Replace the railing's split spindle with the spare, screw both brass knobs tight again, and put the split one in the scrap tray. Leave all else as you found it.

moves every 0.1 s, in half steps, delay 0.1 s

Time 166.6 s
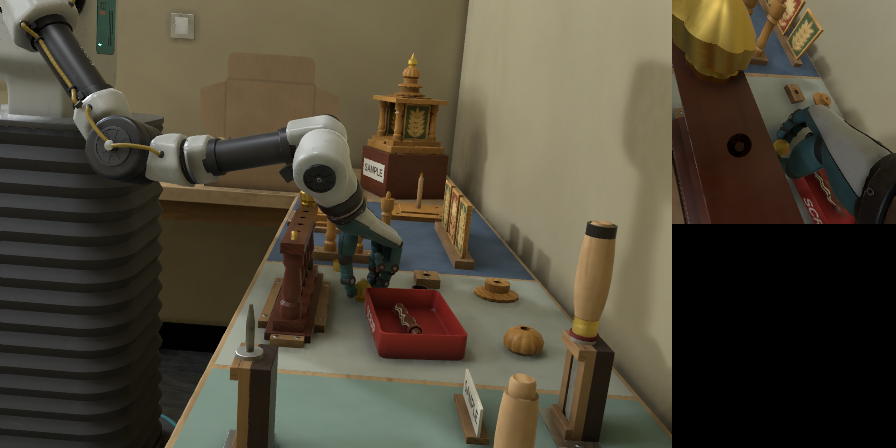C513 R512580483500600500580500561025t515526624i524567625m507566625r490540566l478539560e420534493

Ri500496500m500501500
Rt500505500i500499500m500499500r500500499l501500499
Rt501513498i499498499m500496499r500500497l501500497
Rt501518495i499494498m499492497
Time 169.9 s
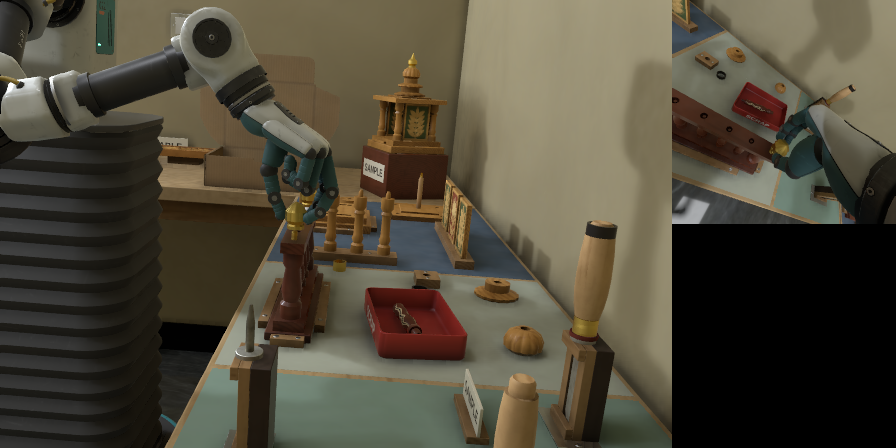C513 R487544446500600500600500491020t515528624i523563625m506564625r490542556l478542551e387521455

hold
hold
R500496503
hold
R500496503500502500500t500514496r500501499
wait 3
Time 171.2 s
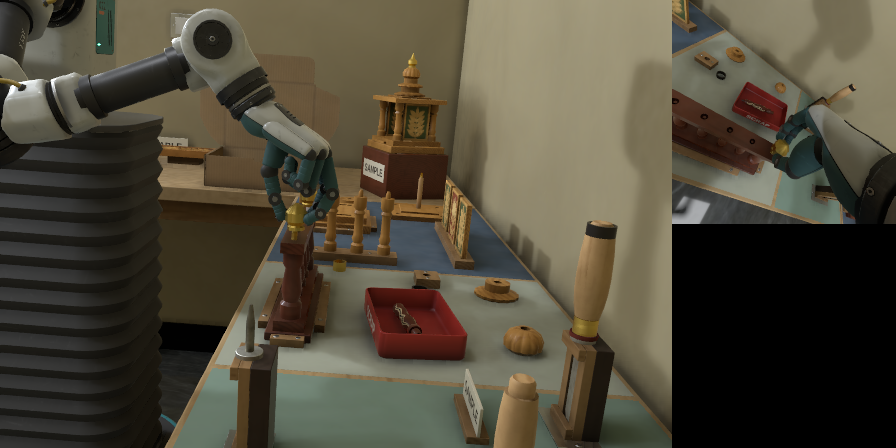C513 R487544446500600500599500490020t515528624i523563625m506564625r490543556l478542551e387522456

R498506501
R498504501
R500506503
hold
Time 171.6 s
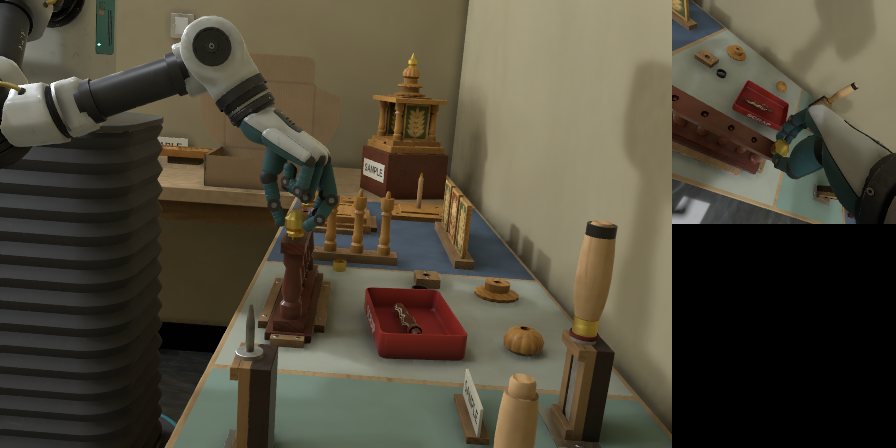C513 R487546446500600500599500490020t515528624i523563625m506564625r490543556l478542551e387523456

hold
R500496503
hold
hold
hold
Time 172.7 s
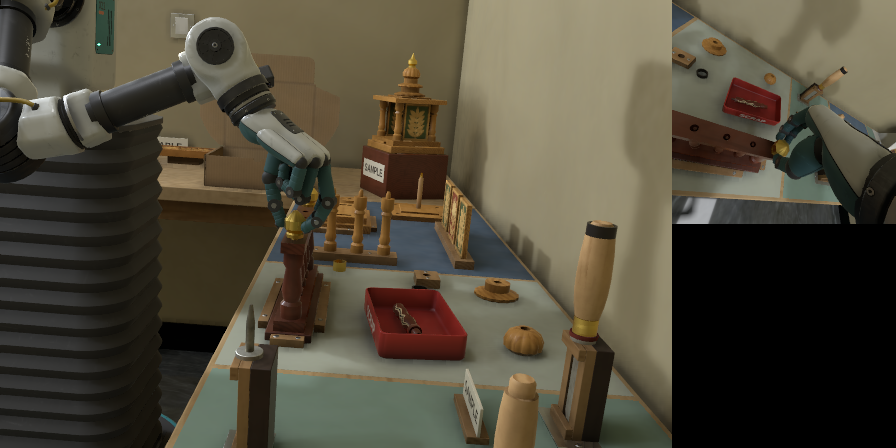C513 R487547446500600500594500465020t514528624i523563625m506564625r490543556l478542551e389527460

R500496503498602501500
R500496503498602501500
R500498503498602501500
R497498503498600501500
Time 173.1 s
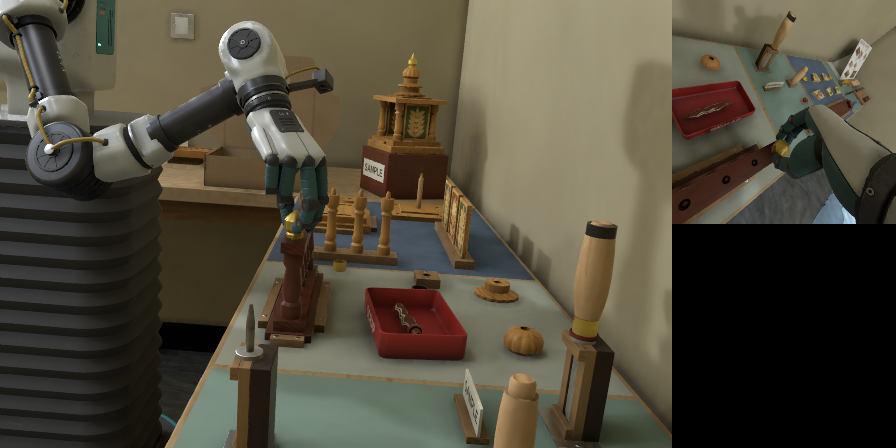C513 R487547446500600501549500413020t514528624i523563625m506564625r490543556l478542551e404538480

R498496504498592501500
R498496504498580501500t502511497i499496499m500493497
R498496504498554501500t501504499i500498499m500497499
R498496504498530501500t500499500i500501500m500501500
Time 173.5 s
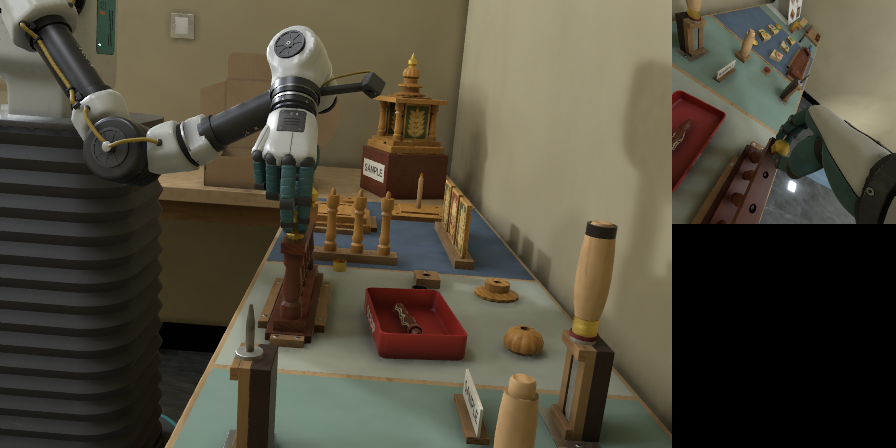C513 R487547446500600500491500400020t514529624i523563625m506564625r490543556l478542551e420535493

R498496504500506500500t500496500i500503500m500503500
R497498503500486500500t500496500i500503500m500503500
R497498503500452500500
R497498500500422500500
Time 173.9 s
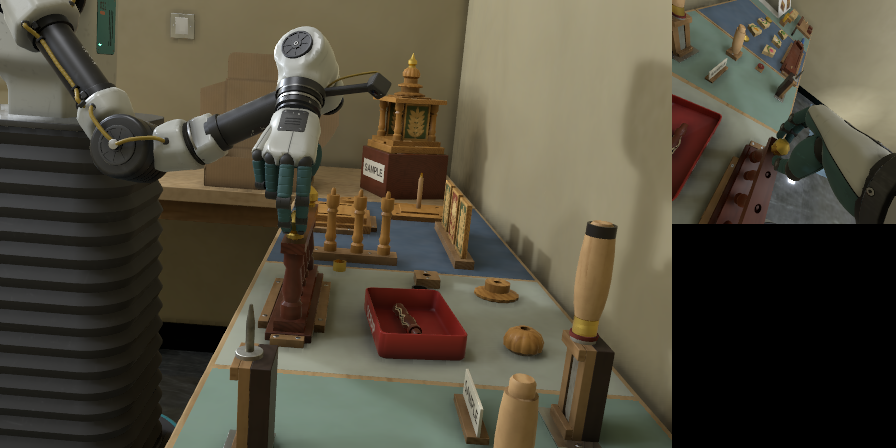C513 R487547446500600500492500400028t514525624i524567625m506568626r490543556l478542551e421534494

R497496500500396500500
R497496500500384500500m500501500r500499501l500499501
R497496503500382500500i500501500r500499502
R498496504500382500500t501500501i500502501r500500505l501498505
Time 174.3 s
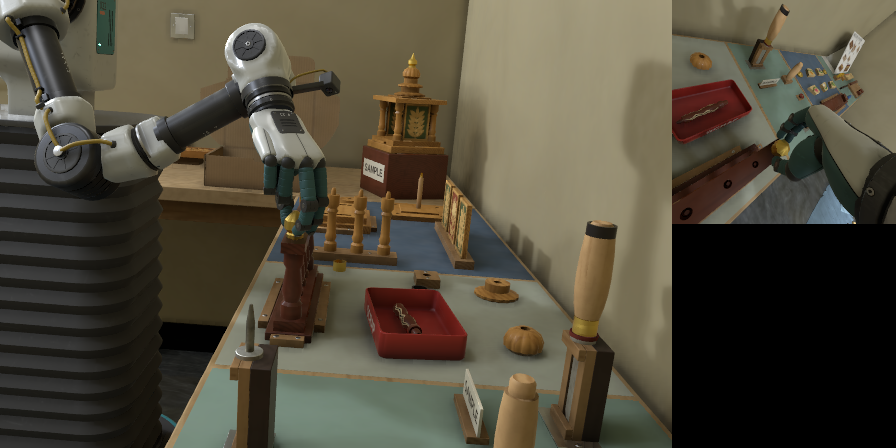C513 R487547446500600500550500414029t514524624i524567625m506569626r490542556l478542551e406538483

R498496504502384499500m501501500r500499504l501499503
R498494504502386499500t501500500i500501500r500498507l501499505
R500494503502392499500r500499505l500499504
R498494501502396499500r500500504l500499504
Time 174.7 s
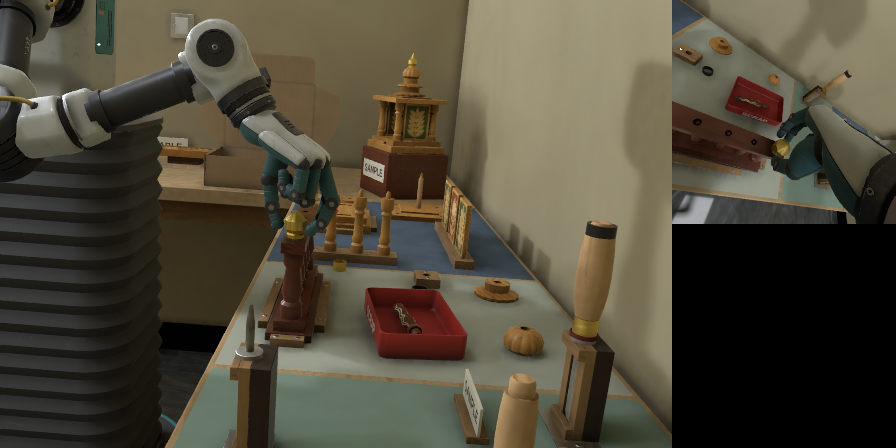C513 R487547446499600499599501486031t515524624i524569625m506570626r490540563l479540556e389527460

R500494500502402499500r500500502
R500494500502404499500
R500496500503404500500
R500496500502404499500t500504500i500496500m500494499
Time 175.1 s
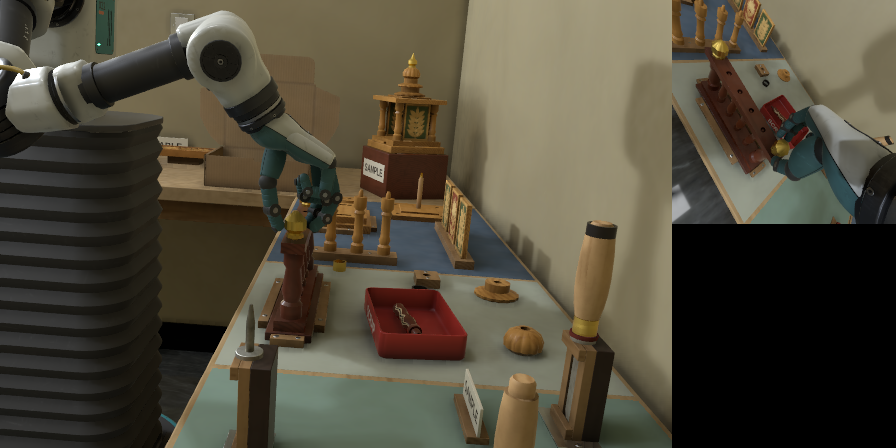C513 R487547446500600499586501552031t515524624i524569625m507570626r490540566l478539559e392518454

R501496502500404500500
R500496503500418500500i500496500m500495500
R499496506500444500500t500504500i500496500m500497500
Rt500505499i500498499m500499499
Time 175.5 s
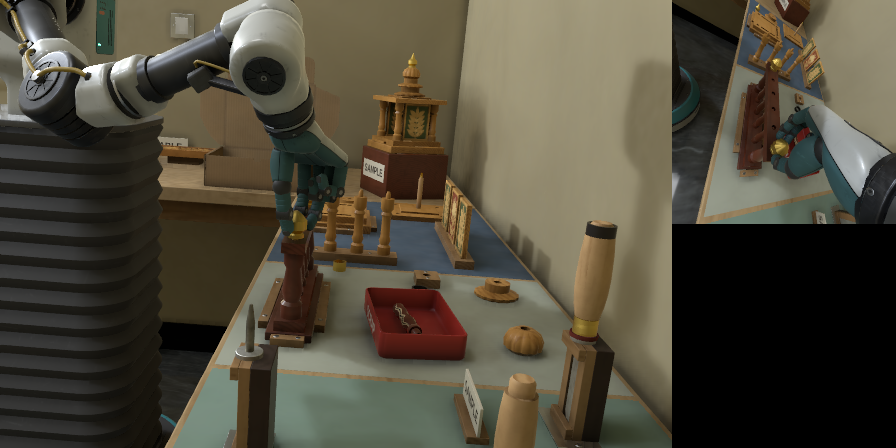C513 R487547446500600500546500589024t516526624i524566625m507565625r490540566l478539559e412514462

R497496503497500500500t500512497i499496499m500497498r500500497l501501498
R496496501498528501500t501518495i499494498m499494498
R496496501498560501500r500500497l501500497
R497496503500584500500t502517495i499492498m500493498r500500497l500500498
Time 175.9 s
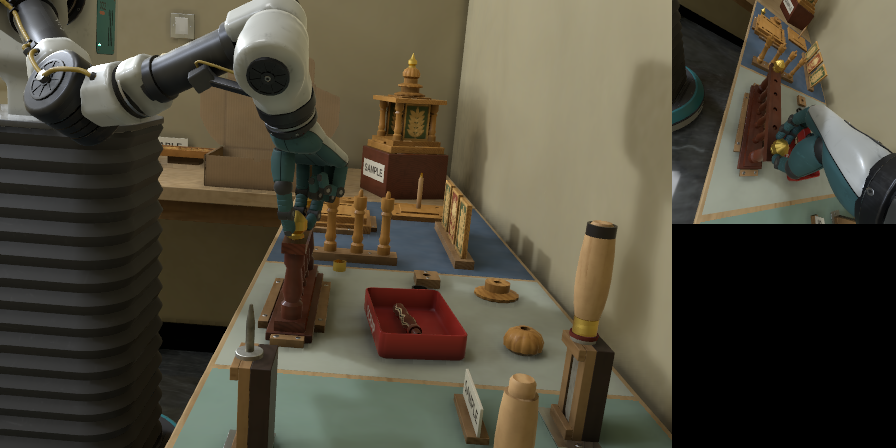C513 R487547446500600500547500588021t515528624i524564625m506564625r490540563l479540557e413514462

R497496503499594498500m500492497r500500497l500500498
R498496504500598497500r500500497l500500498
R498496504499598498500r500500497l501501498
R498496504500596500500
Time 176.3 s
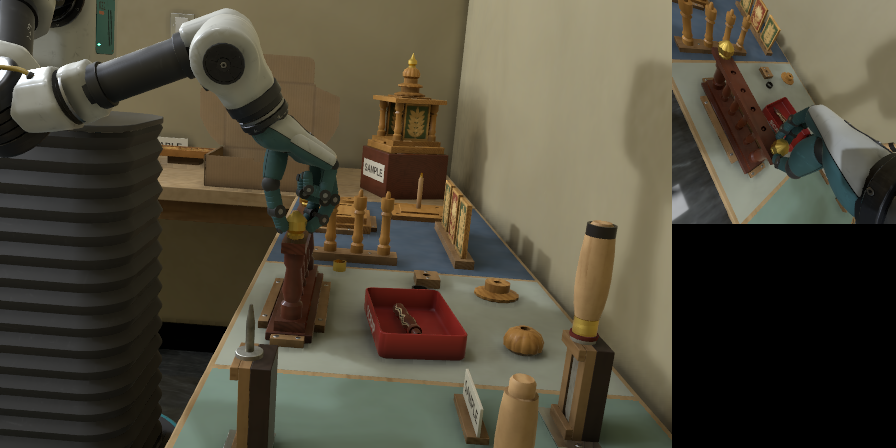C513 R487547446500600500591500542021t514528624i524564625m506564625r490540560l479540555e393517454

R501496504500598500500t504516495r500501498l500501498
R501496504499606498500
R500496503499612498500
R500496503499614498500r499501499l500501498
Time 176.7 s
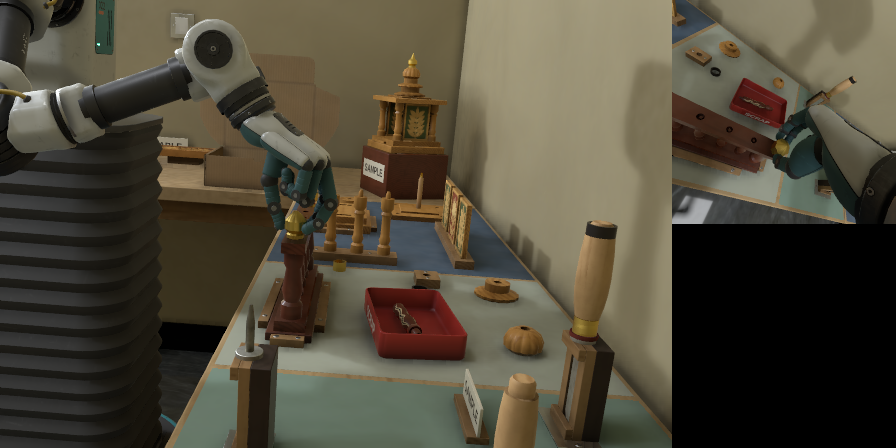C513 R487547446500600500597500474021t514528624i524564625m506564625r491541558l479541552e388525458

R500496503500616500500
R500496503498620501500
R500496503500622503500r500501499
R498496504500616503500
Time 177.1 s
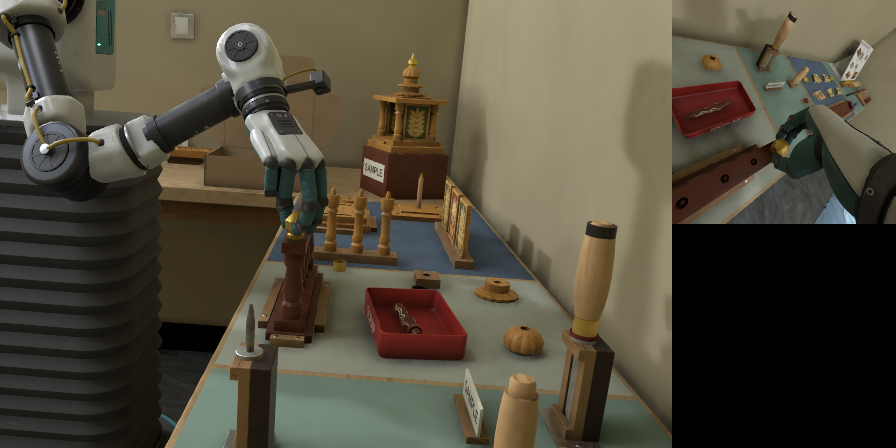C513 R487547446501600501549500413021t515528624i524564625m506563625r490542557l478542551e403538480

R498496504498606501500t503514496i499494498m500494498
R498494504497574503500t501506499i499497499m500497499
R498494504497544503500t500499500i500501500m500501500r500499501
R498496504500520503500t500497500i500502500m500502500
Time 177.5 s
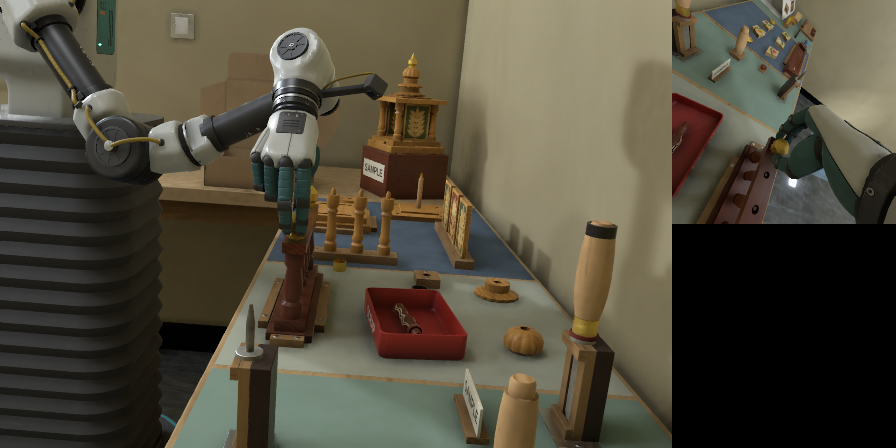C513 R487547446501600500488500401022t514527624i524564625m506564625r490542556l478542551e420535493

Rt501496500i500504500m500503500
hold
Rt500499500
hold
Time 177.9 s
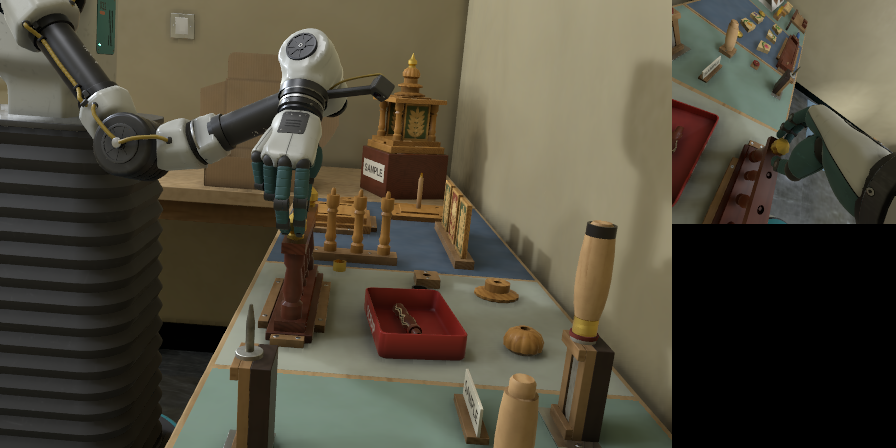C513 R487547446500600500482500402029t515524624i524568625m506568625r490541557l478542551e423533495

R498496501500488500500
R498494501500458500500
R497494500500428500500
R496496501499404498500m500501500l500500501
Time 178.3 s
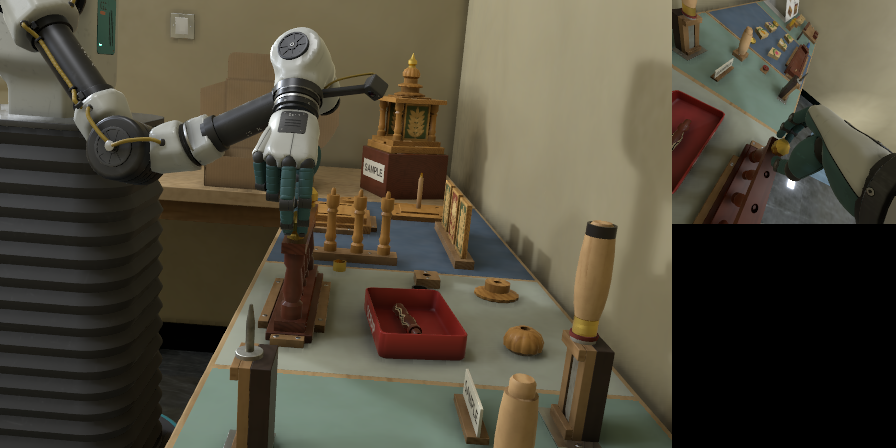C513 R487547446500600500501500400029t515524624i524569625m506568625r490541557l478542551e420535493

R496496501499394498500i500501500r500500502l500498502
R497496503500390500500m500502500r500501504l501498505
R500494503500388500500r500499505l500499503
R500496503502388499500r500499503l500500502
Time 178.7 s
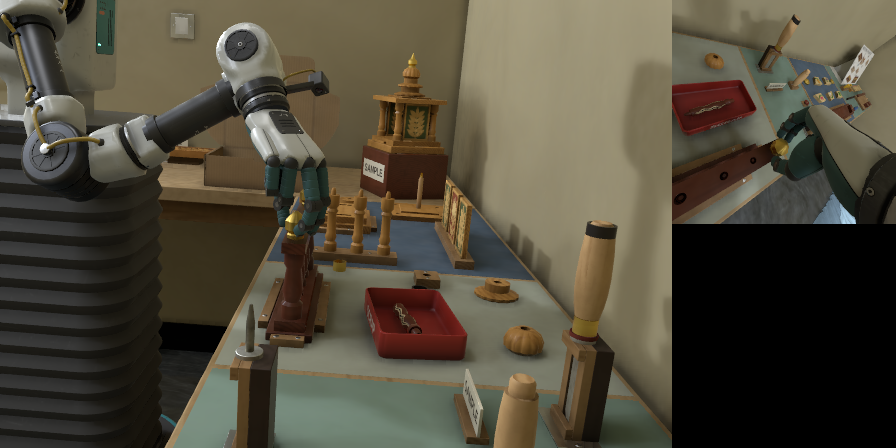C513 R487547446499600499568500426030t515524624i524569625m506569625r490542560l479540554e403538480

R498496504502390499500r500500502l501498503
R498496504502394499500r500500502
R500494503502398499500r500500502l501499503
R500494500503404500500r500500502
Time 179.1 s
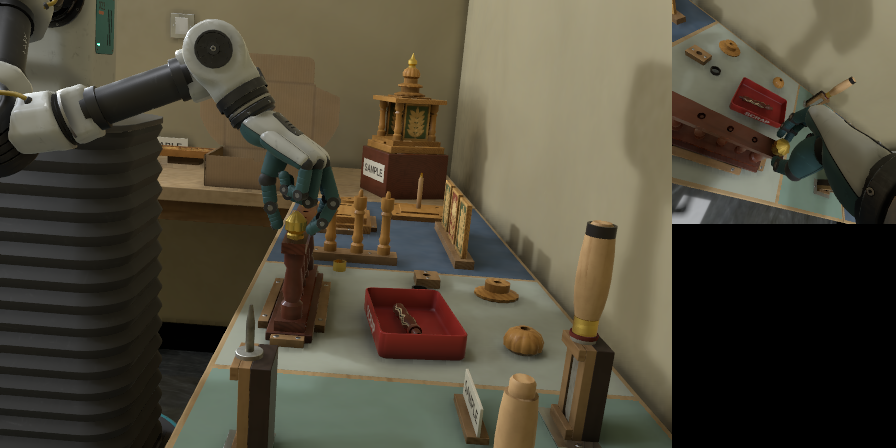C513 R487547446499600499600500493031t515524624i524569625m506570625r490541563l479538558e388525458

R500494500503408500500r500500502
R500496500502406499500l500501501
R500496500502404499500
R501496502502406499500t500504500i500496500m500495500
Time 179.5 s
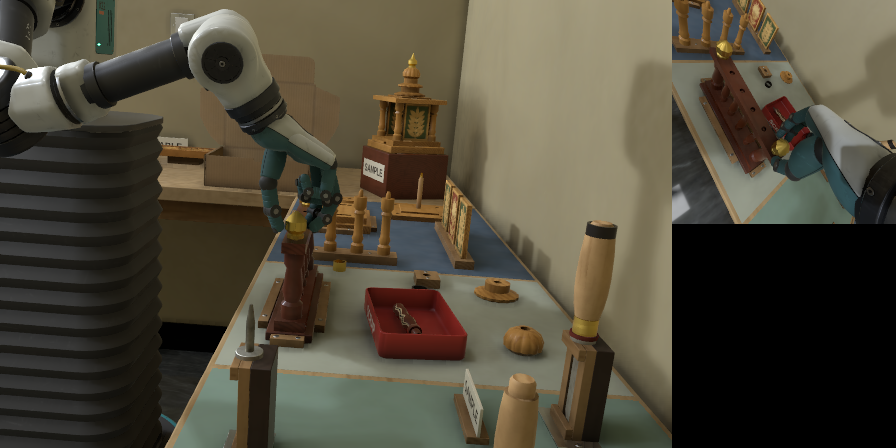C513 R487547446500600500583501555031t515524624i524569625m506570625r490541566l479539559e393517454

R501496504500410500500
R498496504499424498500t500504500i500495500m500495500
R498494504499450498500t501500500i499500500m501500500
R497494503498478501500t500506499i499498500m500498499r500500499l500500499
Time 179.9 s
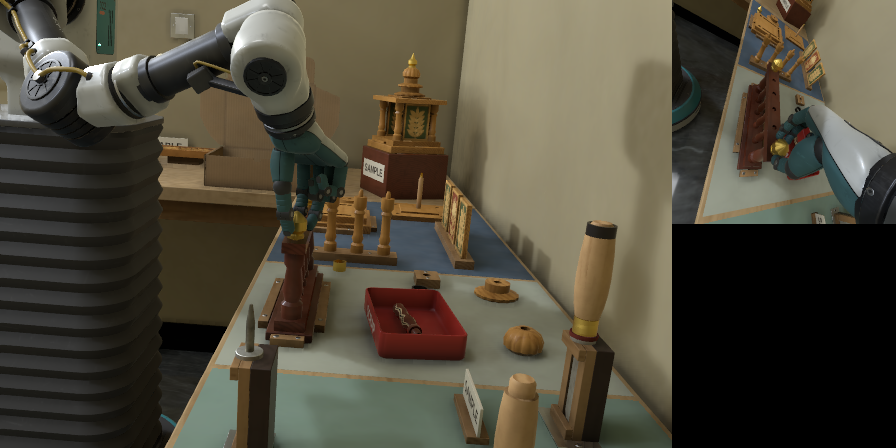C513 R487547446501600500540499592024t515526624i524565625m506565625r490541566l479539559e412514462

R497496503498502501500t501513497i499495499m500495498r500500497l500500497
R497496503498528501500t501517495i499493498m499494497
R496498501499562498500r500500497l501500497
R497498503499584498500t501517496i499492498m500493498r500500497
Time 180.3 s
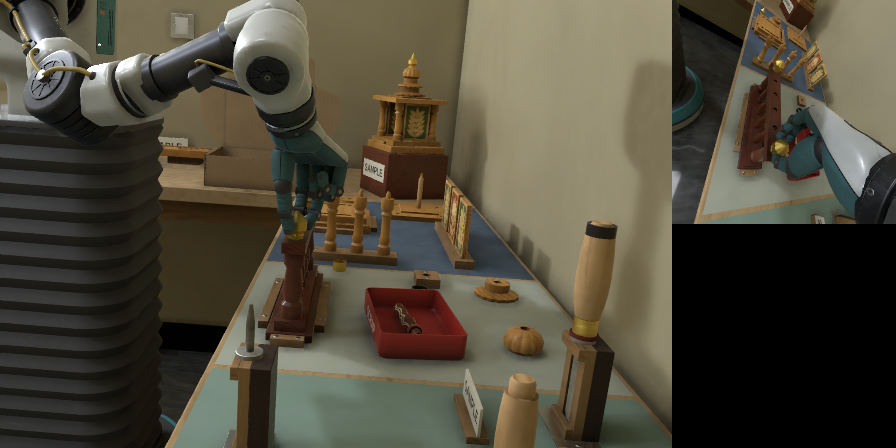C513 R487547446500600500547501588021t515528624i523564625m506564624r490541563l479539557e413514462

R497496503502594499500t501516496l501501498
R500496503502596499500m500492498r500500497l500500498
R500498503500596500500t503516495l500500498
R498498504500596500500r500501497l500500498
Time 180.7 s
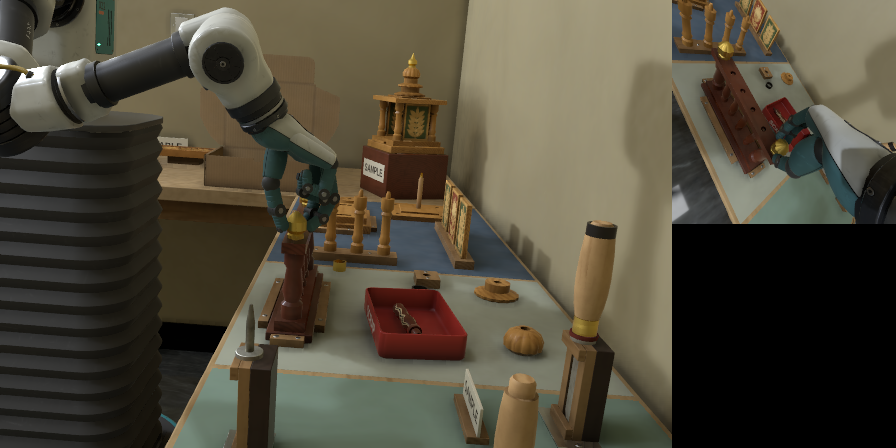C513 R487547446500600500591500542020t514529624i523564625m506564625r490540560l479539554e393517454

R498498504500598500500
R500498503500604500500
R500498503500612500500r499501498l500501499
R500498503499614498500
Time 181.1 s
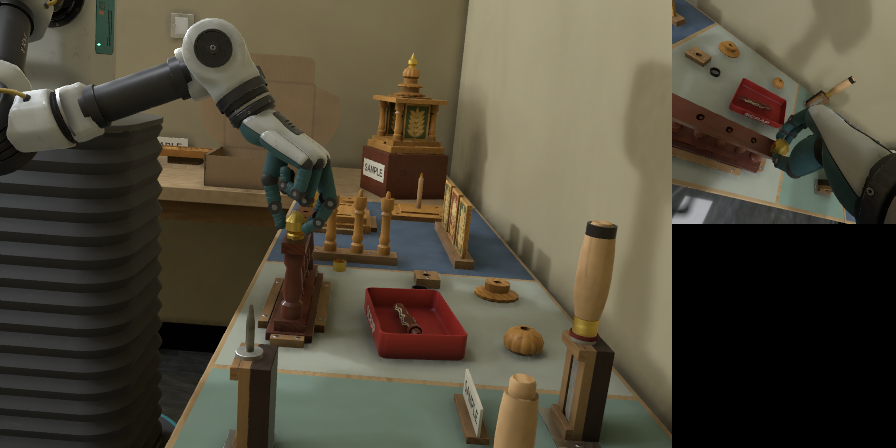C513 R487547446500600500597500474020t515529624i523564625m506564625r491541557l479540552e388524458

R500498503500616500500
R500498503498618501500r500501499l500501499
R500498503500622503500
R500498503500616503500
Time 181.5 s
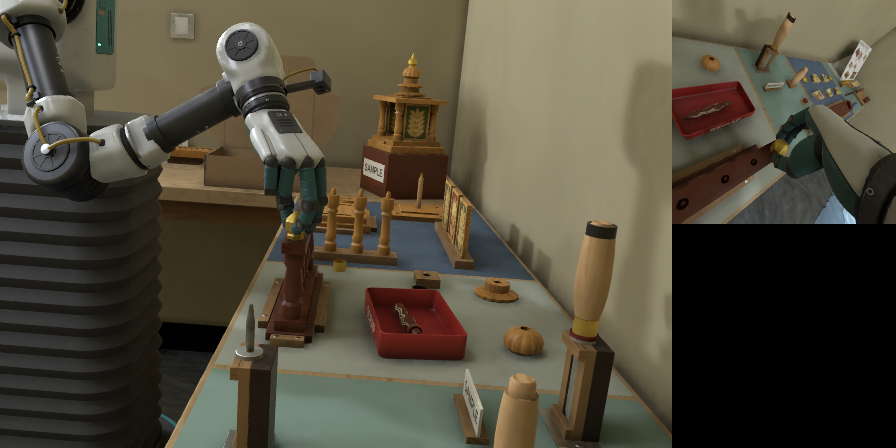C513 R487547446501600500548500412020t515529624i523564625m506564625r490542556l478541551e403538480

R500498503500604503500t502514496i499493497m500494497
R498498504500574503500t501506499i500497499m500497499
R498498504500544503500t500499500i500501500m500501500
R498496504501514502500t500497500i500503500m500503500
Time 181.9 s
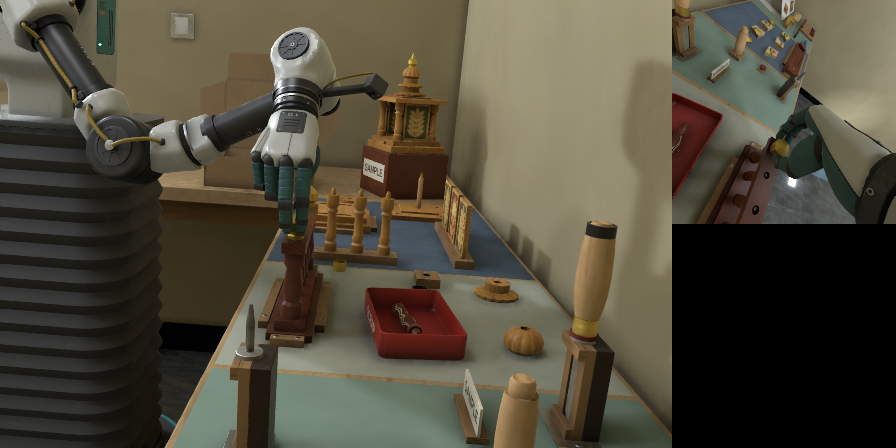C513 R487547446501600500487500401021t515528624i524564625m506564625r490543556l478541551e420534493

R498498504500492500500t501496500i500505500m500504500
R497498503500464500500
R497496503500436500500i500503500m500503500r500500501l500500501
R498494501500412500500r500499502l500499503
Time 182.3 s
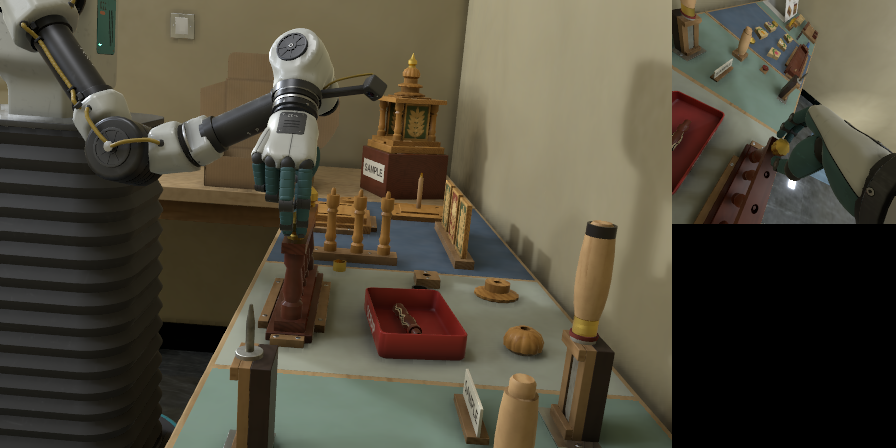C513 R487547446500600500500500400030t515524624i524569625m506568625r490543556l478541551e420535493

R498496501500398500500r500498506l501497504
R498496501500392500500r500499504l500499504
R497496503500390500500r500499506l500500502
R498496504500388500500l500500502
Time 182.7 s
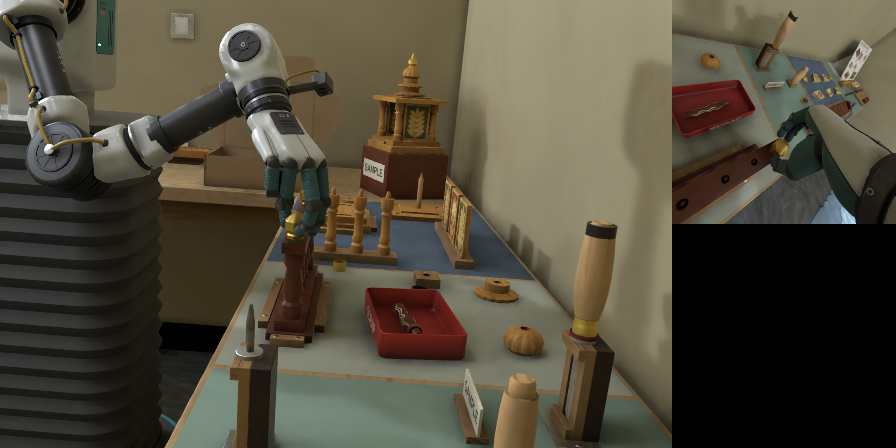C513 R487547446500600500564500423032t515523624i524570625m506570625r490541561l478540555e404538481

R498496504502386499500r500499504
R498494504502392499500r500500502l501500502
R498494501502400499500
R500496500502404499500r500500501l500500502
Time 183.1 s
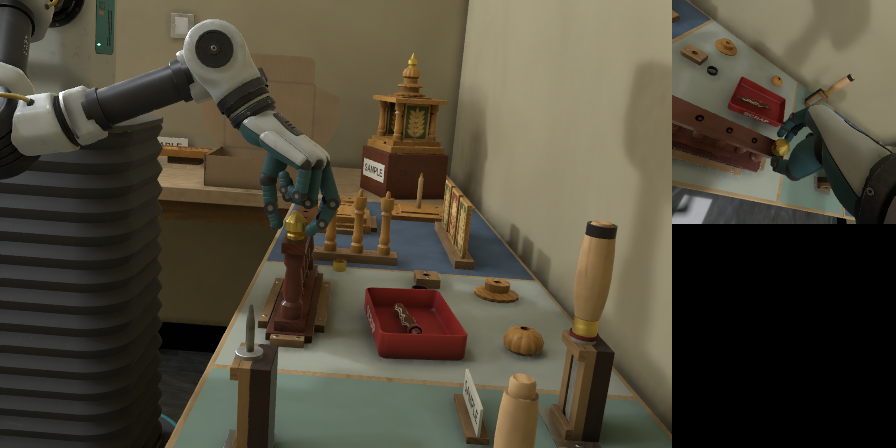C513 R487547446499600499599501489032t515523624i524570625m506570625r490540565l479539557e388526459

R500494500502406499500l500500502
R500494500502406499500
R500496500503404500500
R501496502502402499500t500505500i500496500m500496500
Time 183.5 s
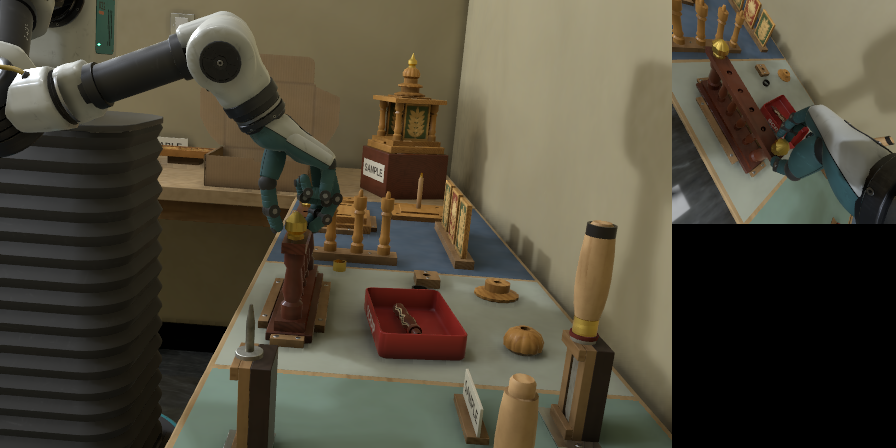C513 R487547446500600499589501545032t515523624i524570625m506570625r490540566l478539559e392518454

R500496503500404500500
R498496504500414500500i500496500m500496500
R499494506500444500500t500504500i500496500m500496500
R498494504t500505499i500498500m500499500r500500499
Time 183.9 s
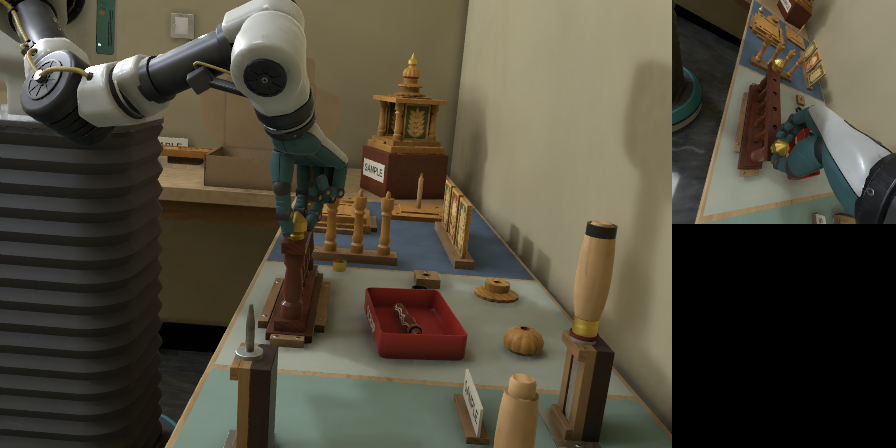C513 R487547446500600501539499592024t516527625i524566625m506566625r490540566l478540559e413514462

R497496503497494500500t500512497i499497499m500497498r500500497l500500498
Rt500518494i499494498m500494497l501500497
R497496503t500516495r500500497
R497496503500516500500t500517495i499493498m500493498r500500497l501501498
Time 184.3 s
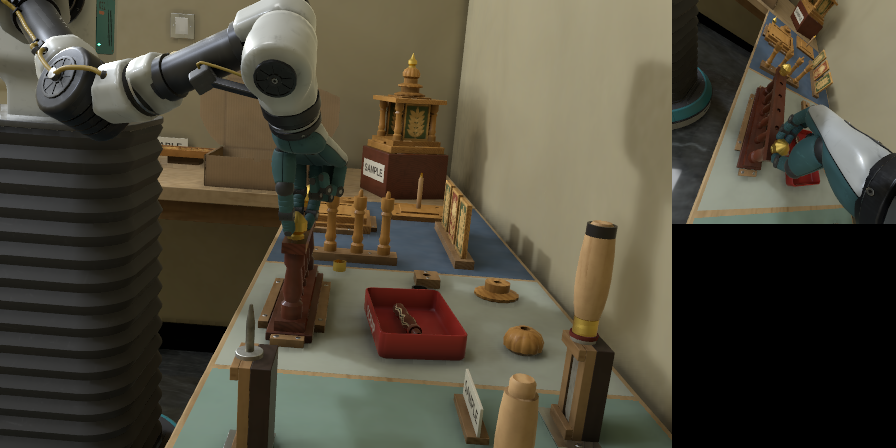C513 R487547446500600500533500594021t517529624i523564625m506564624r490540563l479540557e417513464

R497496503498548501500r500500497l500500498
R497496503498578501500r500500497l500500498
R497496503499592498500m499492497r500500497l500500498
R497496503500598497500
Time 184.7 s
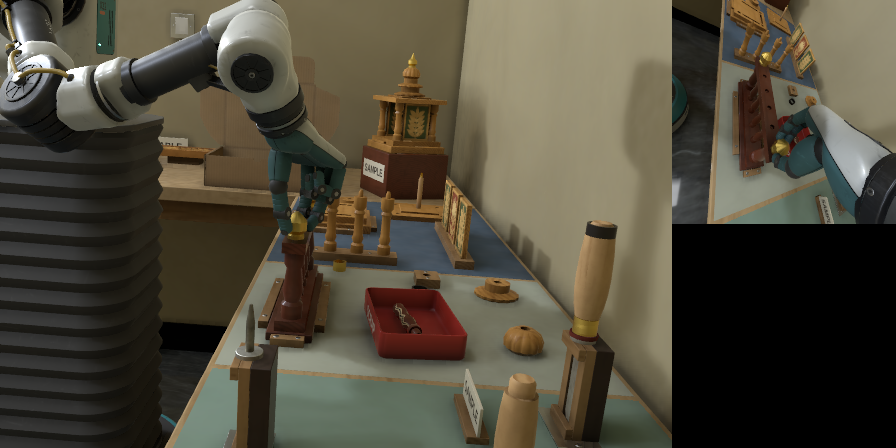C513 R487547446499600499565501576021t515529624i523564625m507565625r490540560l479540554e406516459

R500496503502598499500r500501498l500501498
R500496503502594499500
R500496503500594500500
R500496503500596500500t503516495r499501499l500501498
